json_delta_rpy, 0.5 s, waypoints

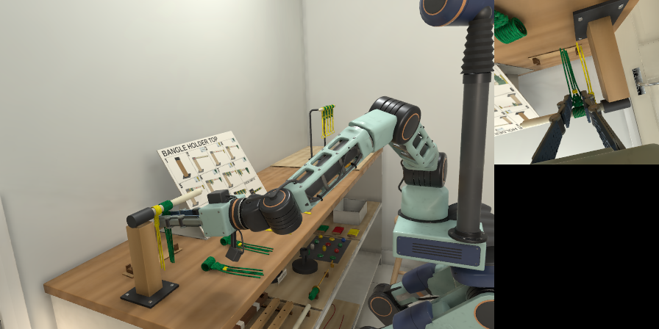R 520 590 146, 99 0 -17, 0 100 1, 24. Base. Camera -22 1160 423, 49 -85 -21, -87 -49 -8

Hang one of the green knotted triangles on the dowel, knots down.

{"arm": {"position": {"x": 0.3, "y": -0.7, "z": -2.6}, "rotation": {"roll": -0.2, "pitch": 0.3, "yaw": 0.0}, "grip": 0.31}, "base": {"forward": 0.0, "left": 0.1, "turn_left": 0.0}}
